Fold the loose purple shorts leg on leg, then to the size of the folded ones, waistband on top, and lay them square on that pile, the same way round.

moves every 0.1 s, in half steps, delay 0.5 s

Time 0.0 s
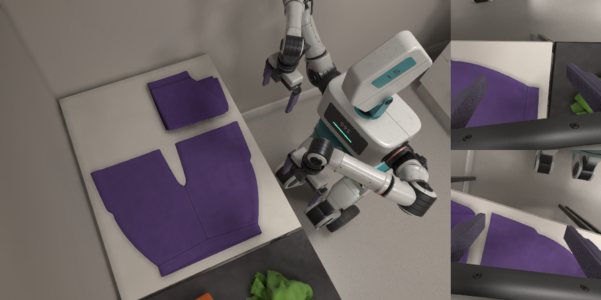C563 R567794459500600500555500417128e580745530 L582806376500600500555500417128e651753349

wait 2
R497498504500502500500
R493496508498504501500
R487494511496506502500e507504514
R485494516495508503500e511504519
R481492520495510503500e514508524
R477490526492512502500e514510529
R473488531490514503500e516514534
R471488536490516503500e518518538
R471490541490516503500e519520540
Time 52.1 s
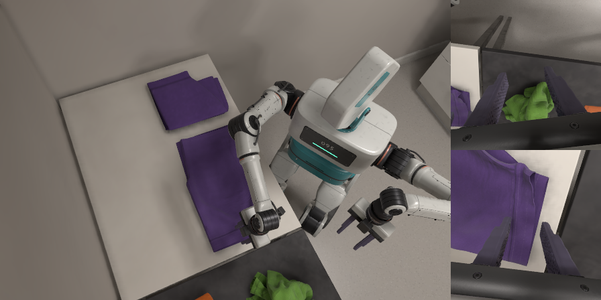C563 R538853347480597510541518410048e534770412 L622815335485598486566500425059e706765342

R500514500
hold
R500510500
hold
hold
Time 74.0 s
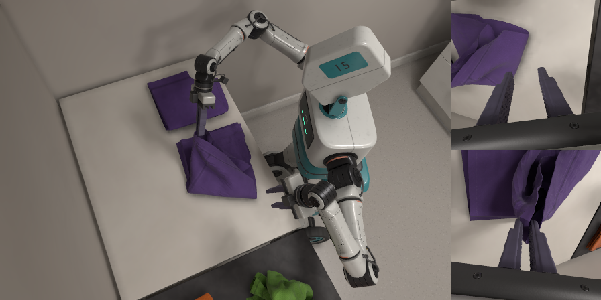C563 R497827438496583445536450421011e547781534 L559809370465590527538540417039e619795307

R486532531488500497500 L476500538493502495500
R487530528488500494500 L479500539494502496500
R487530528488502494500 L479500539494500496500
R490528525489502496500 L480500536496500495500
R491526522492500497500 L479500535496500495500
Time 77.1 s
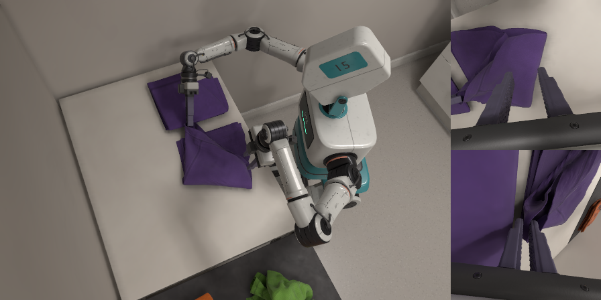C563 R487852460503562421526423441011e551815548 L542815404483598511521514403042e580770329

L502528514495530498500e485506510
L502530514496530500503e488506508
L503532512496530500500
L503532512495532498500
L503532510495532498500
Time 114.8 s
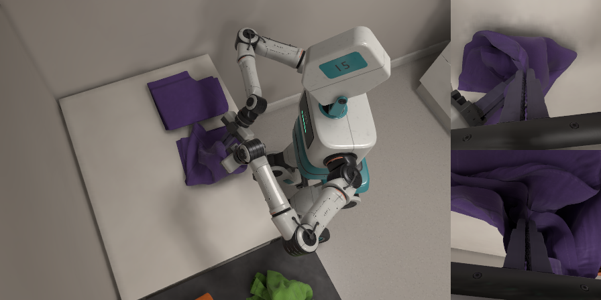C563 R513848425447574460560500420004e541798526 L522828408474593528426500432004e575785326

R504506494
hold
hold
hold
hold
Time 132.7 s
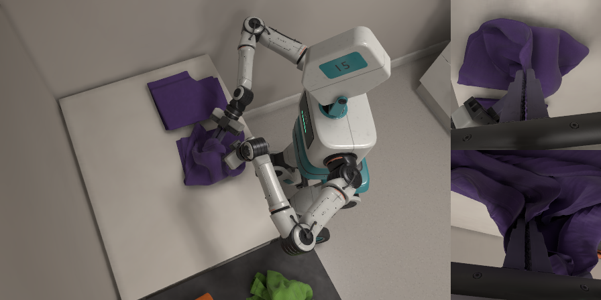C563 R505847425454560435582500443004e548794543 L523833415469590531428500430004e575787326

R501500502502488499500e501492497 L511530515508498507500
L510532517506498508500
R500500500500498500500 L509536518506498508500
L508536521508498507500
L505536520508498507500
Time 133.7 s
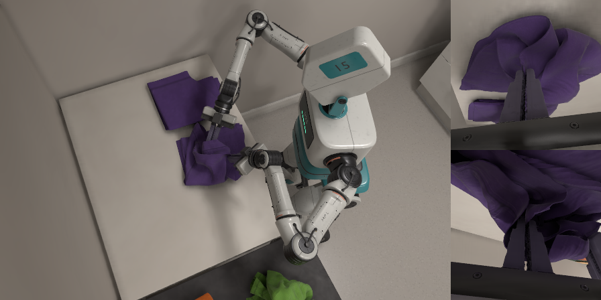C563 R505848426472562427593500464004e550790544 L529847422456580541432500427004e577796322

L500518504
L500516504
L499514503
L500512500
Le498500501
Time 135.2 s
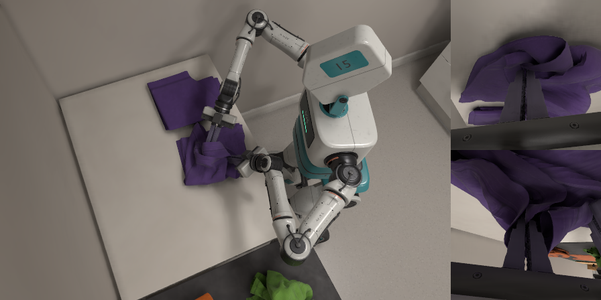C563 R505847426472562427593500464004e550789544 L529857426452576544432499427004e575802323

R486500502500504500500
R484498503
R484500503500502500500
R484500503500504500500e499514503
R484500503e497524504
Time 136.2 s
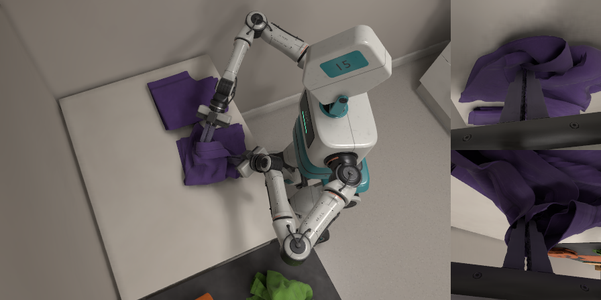C563 R498847427469562428592500460004e549793544 L529857426452576544432499427004e575802323

hold
hold
R496500502500500500500
hold
hold
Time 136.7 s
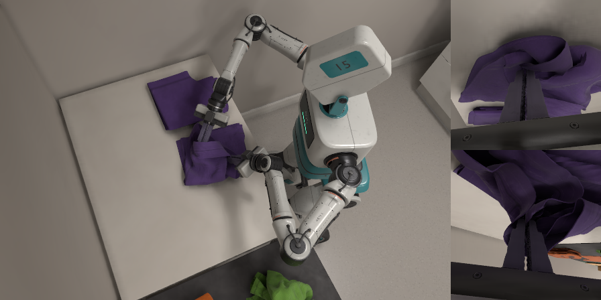C563 R496847428468562428591501459004e549795544 L529857426452576543432499426004e575803323

hold
hold
hold
hold
hold
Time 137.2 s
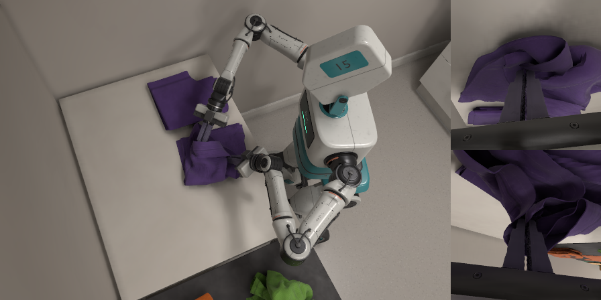C563 R496847428467562428591500459004e549795544 L529857426452576543432499426004e575803323

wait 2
R492500502500504500500
R485500505500508500500
R478500506500510500500
R475498508500510500500
R473498508500512500500
R468498513498516501500
R464498513499516503490
R464496513499516503500
R464494513499518503500
R462492514499516503500 L512512501500502496500
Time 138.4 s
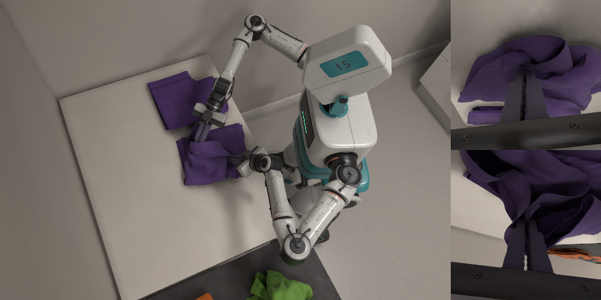C563 R492847430463562431588500453005e549794544 L528857426452576543432499426004e575803323

R462492514499514503500
R464490513499514503500 L519512502
hold
hold
hold
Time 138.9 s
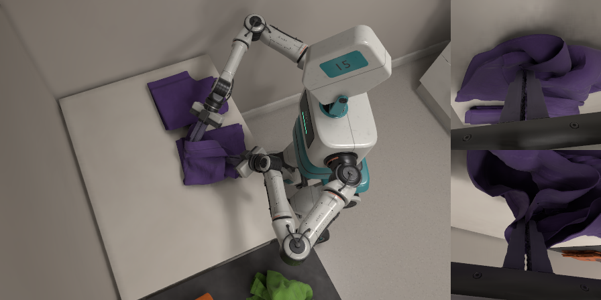C563 R487848432456562435583500444004e548794543 L527857426450575543433499425004e575803323

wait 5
R475490508497508504500
hold
L520510504
L514504507
L506496508
L499488512
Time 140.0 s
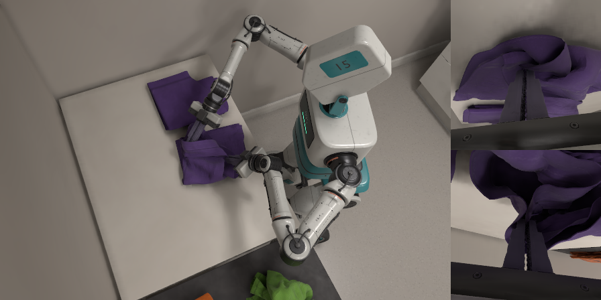C563 R485848433454563437581500441004e548794542 L526857426449575543434499425004e575803323

L497482512
L496482511
R487496506 L495486509
R486498507 L495492509
R480500509 L493496508499500498500
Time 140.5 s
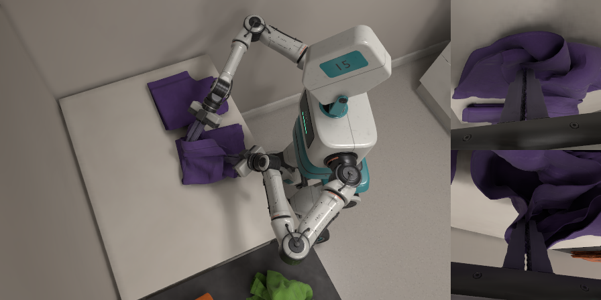C563 R484848433453562437580500440004e548794542 L525855427450575543434499425004e573802325

R476504509 L486498509
R474506510 L483496510499500498500
R473506513 L481494511
R471504514 L479494512500498500500
R471506514 L477494513
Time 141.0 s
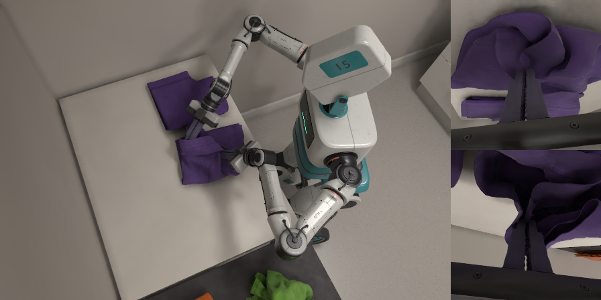C563 R483847434452562438579500439004e548794542 L522852429452576543433500426004e571799326

R473506513 L477494511500498500500
R475504512 L478492510
R477504509 L482492509500498500500
R481504507e497498495 L486494509
R486504507 L490496507
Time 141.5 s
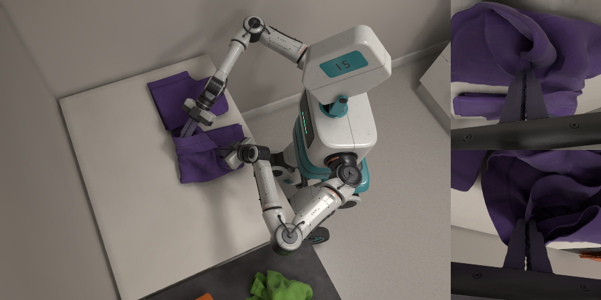C563 R477849436452561438579500439004e548795542 L516851432451577542435500424004e567799330

hold
L501498502
R496500502
hold
hold
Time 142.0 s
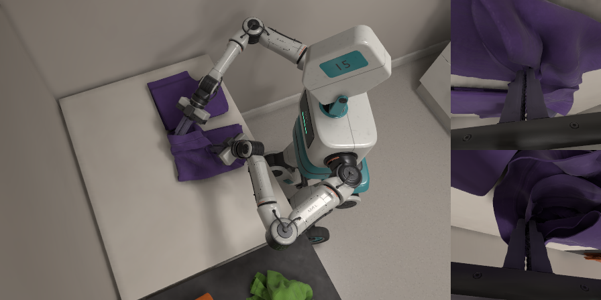C563 R471850439451561438579500438004e547796541 L510849434450577541436500423004e564798334

R493506503
R491510504500504500500
R489512505
R489512505500504500512
R489508505
R489502505
R491500504
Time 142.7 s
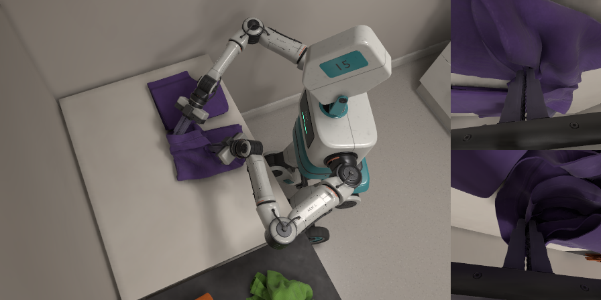C563 R470851440451561438579500438004e547797541 L510849434450576541436499423004e563798335

hold
hold
R498500501
R495498507502504499500
R489494514502506499500
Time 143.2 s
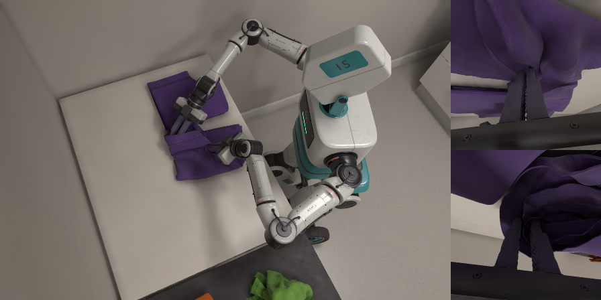C563 R468853441450561439578500437016e547798541 L510849435450576541436500423004e563798335

R486490522502508499500
R486488527504510498500
R488486526505510497500
R487484528505510496500
R490478534505510493500
R493474537507508492500
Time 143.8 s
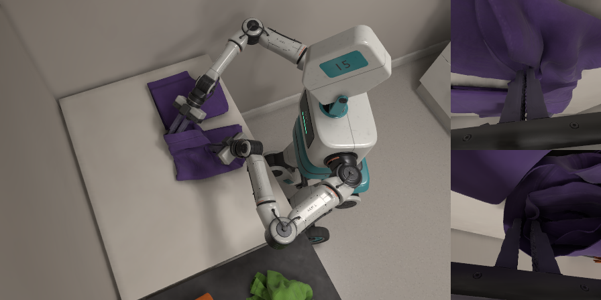C563 R467852443449562441576500435016e547797541 L510849435450577541436500423004e563798334

R498470537509508491500
R504470536510510489505
R513472532510508489500
R521476525510506489513
R526482521512506488500
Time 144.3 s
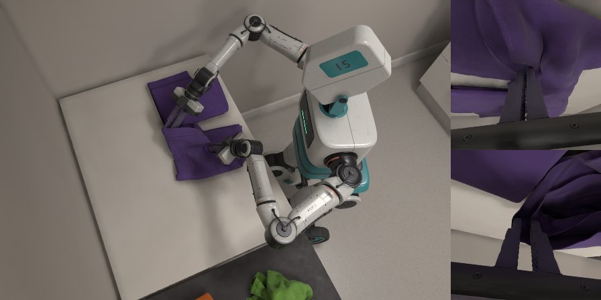C563 R464847451447567448570500428016e548794542 L510849435450577541436500423004e563798334

R529482519511506486522
R532484520511504486500
R533484522511504486507e508472498
R535486523511504486500e509472500
R537488522511502486507
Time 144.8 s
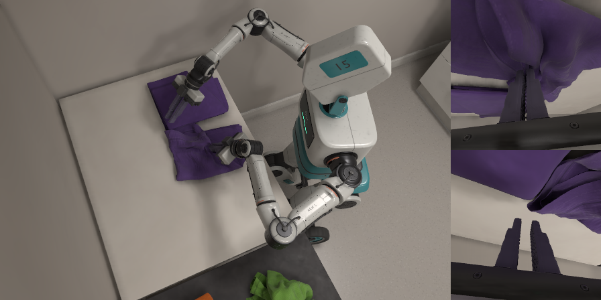C563 R468839460451578460564500423028e550785543 L510849435450577541436500423004e564798334

R537492522509502487500
R535492519508504489505
R533494518508504489500
R530494517507502492503
R526498512505502493500
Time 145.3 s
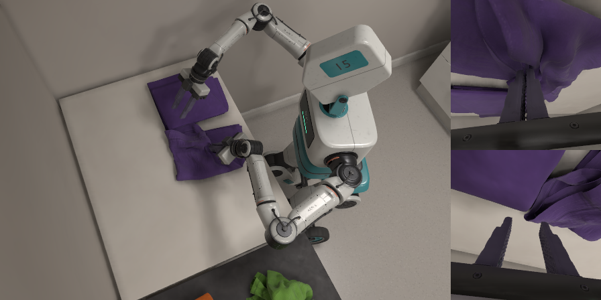C563 R477835466461587470561500420052e553779544 L510849435450577541436500423004e563798334

R520498510504502494500
R512500506503500496500
hold
R500500500
R500500500
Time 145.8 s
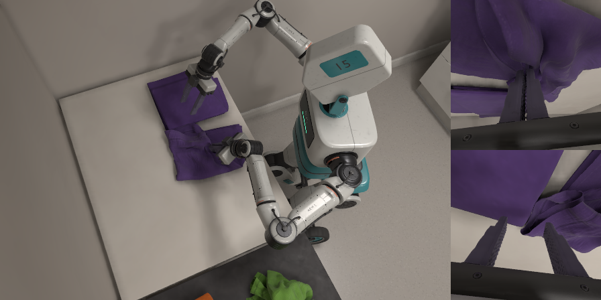C563 R486833471468592477558500419060e555776545 L510849435450577541436500423004e563798334

hold
R502502499496504497500
R504506498494510496497
R505508496491514495500
R506508495488514494500
R506510495486516493500
R506512495486520493495
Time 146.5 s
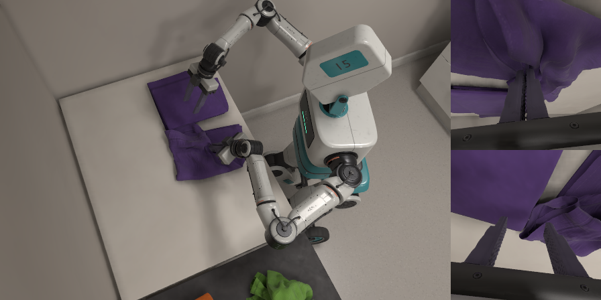C563 R488833472469593478557499418060e555776545 L510849435450577541436500423004e563798334

R508512494485522492500
R510512493483522493497e509504514
R510514493482524491500
R510514493482526491497
R510516493480526490500
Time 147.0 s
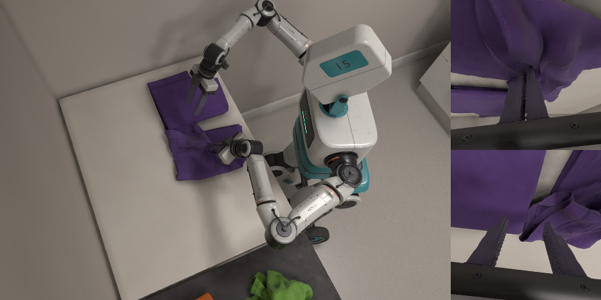C563 R489836470470591472544487411052e556778548 L510849435450577541436500423004e563798334

R510514493480526490497
R510514493480528490500
R509516491480528490497
R509516491480526490500
R508514494480526492496
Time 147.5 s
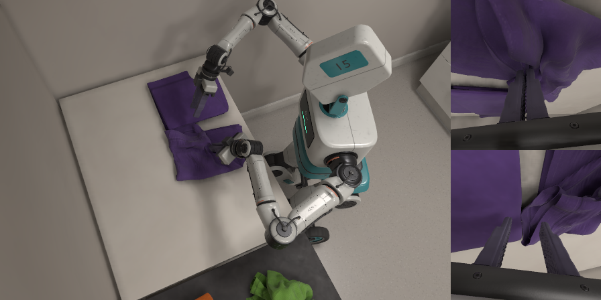C563 R492839468470589465523471407046e558780551 L510849435450577541436500423004e563798334

R508514494480526492500
R510514493482526491500
R508514494482524491500e510506511
R506512495482524491495e512500512
R507510497483522493500e509506509
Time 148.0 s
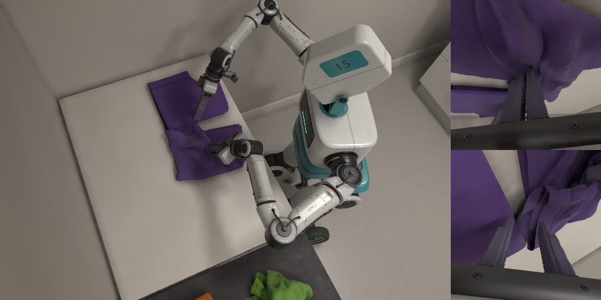C563 R494844466468583455492450414036e561785557 L510849435450577541436500423004e563798334

R506510495486520493500
R505510496488518493500
R505510496488516494497
R505506497489514496500
R505506497491510495500
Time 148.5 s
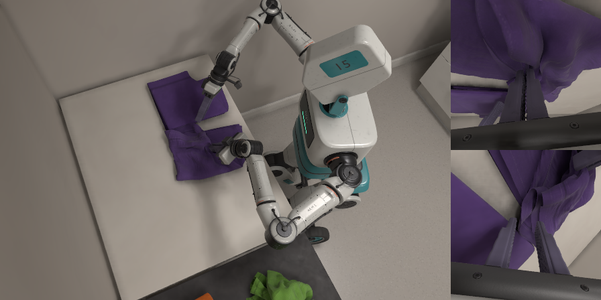C563 R496847465464578450471439426031e563786560 L510849435450577541436500423004e563798334

hold
hold
hold
R496504497
R495510494
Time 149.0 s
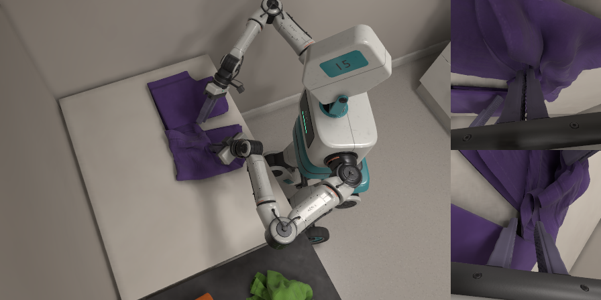C563 R498850464459574447456433440028e565789562 L510849435450577541436500423004e563798334

R491514491
R490514489
R489516487
R489516487
R490514489500502500500
R494510492500502500497
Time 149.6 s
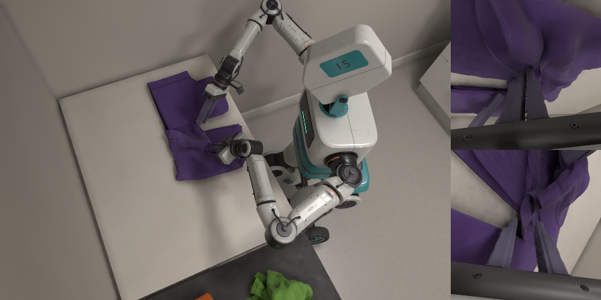C563 R497851463460574446455433441028e564789562 L510849435450577541436500423004e563798334

R502506495
R506502495
R511500495
R513500494500500500495
R511500495
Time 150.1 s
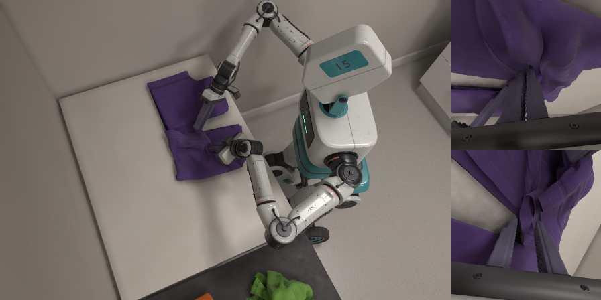C563 R494855460460574447455433441028e561790558 L510849435450577541436500423004e563798334

R509500496500500500494
R508502498
R504504503500500500494
R503506505
R503504505500498500495
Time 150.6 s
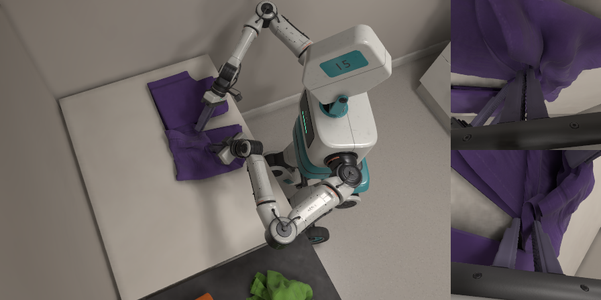C563 R496856458459574447455433441020e560790558 L510849435450577541436500423004e563798334

R504504503
R504504503
Re503492501
hold
R500500500
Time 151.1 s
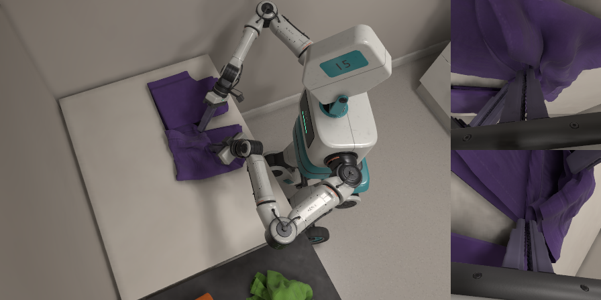C563 R498857458459574447455433441002e561791559 L510849435450577541436500423004e563798334

hold
hold
R499498503500498500500
R500496504500492500500
R501494506500488500500
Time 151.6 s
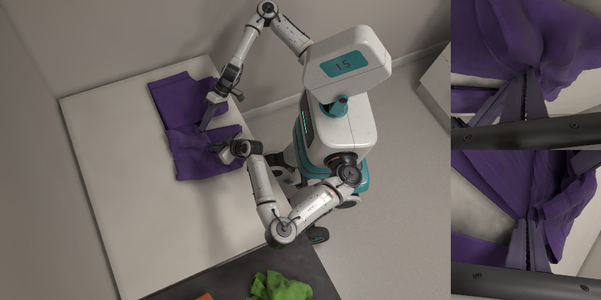C563 R499857459460574446455433441002e561790559 L510849435450577541436500423004e564798334

R502494508500486500500
R503494510500484500500
R503494512500482500500
R502494513500480500500
R501496511500480500500
R501496511500478500500
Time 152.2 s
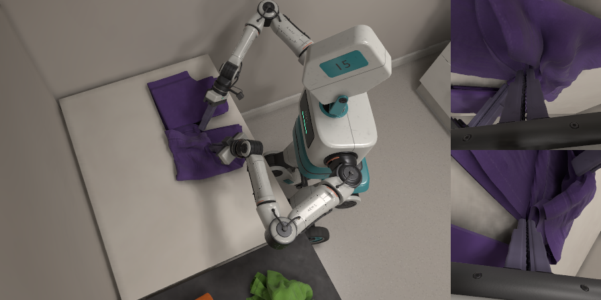C563 R499856460463574444459433438002e563791560 L510849435450577541436500423004e563798334

R503498512501478502500
R503498512501480502500
R502498513500480500500
R501498511500480500500
R502500508500484500500
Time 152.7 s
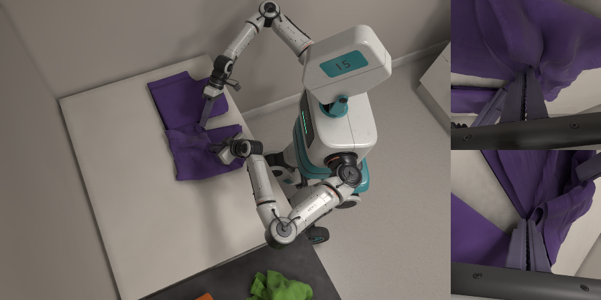C563 R499855463473574439469433432002e564793562 L510849435450577541436500423004e564798334

R503500505500488500500
R503498505500490500500
R500500504
R499500503500498500500
R500500500
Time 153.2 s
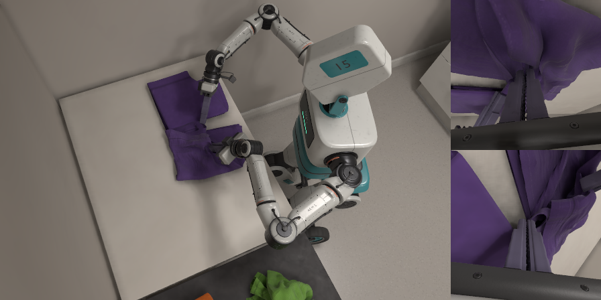C563 R500854466485574435484433428002e564797562 L510849435450577541436500423004e564798334

hold
R500500500500500500512
hold
R500500500
hold
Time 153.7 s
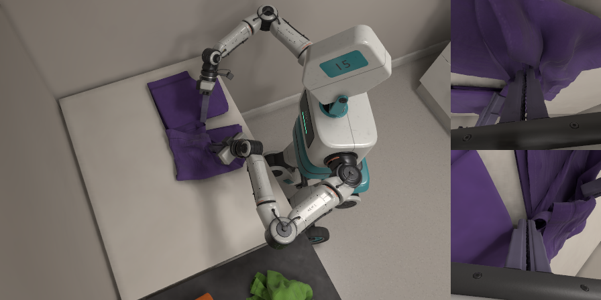C563 R500854467490574434489433427002e563798562 L510849435450577541436500423004e563798334

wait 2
R500500500500500500493
R502496504500504500500
R505490506500508500496
R509486509501512502500
R509484509500514500506
R509486509499516498500e519480513
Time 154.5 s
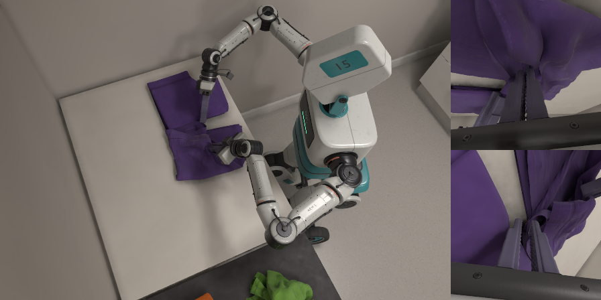C563 R500854467490574434489433427014e563798562 L510849435450577541436500423004e563798334

R508488507499520498511e519480511
R507488505497524493500e520492515
R507492501493524490500
R508494498492526488500
R511492495491528486500
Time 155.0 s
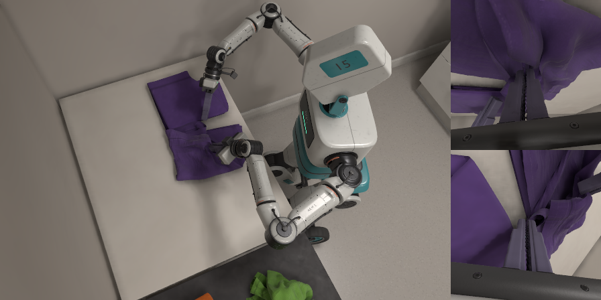C563 R502851469483574435482433428011e568795565 L510849435450577541436500423004e564798334

R514492491490530485503
R515494489490532485500
R514496487490532485500
R514498487490532485500
R513496485490532485500
